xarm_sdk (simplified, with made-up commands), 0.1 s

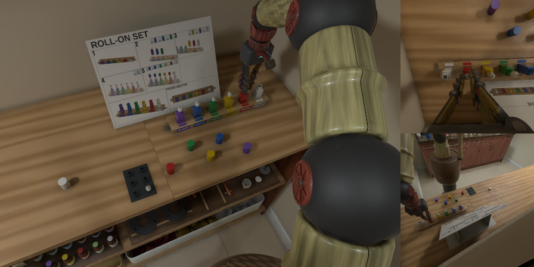R 739 205 105, 0 1 -100, -68 73 1, 13. Base. Camera 11 172 796, 55 14 -82, 33 -94 6
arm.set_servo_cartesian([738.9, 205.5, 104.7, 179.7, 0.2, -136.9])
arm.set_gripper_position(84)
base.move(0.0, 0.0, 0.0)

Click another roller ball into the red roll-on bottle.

arm.set_servo_cartesian([738.6, 205.1, 106.0, 179.7, 0.1, -136.9])
arm.set_gripper_position(46)
base.move(0.2, 0.0, 0.0)
